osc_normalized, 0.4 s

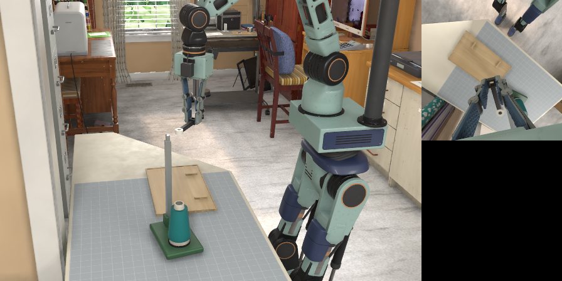R 473 110 266, 1 0 -100, -81 59 -1, 19. Base. Camera 715 1489 791, -19 -90 -39, -98 20 2

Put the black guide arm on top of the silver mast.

[0.187, 0.385, 0.284, -0.006, 0.001, 0.458, 0.87, 0.000, 0.000, 0.000]
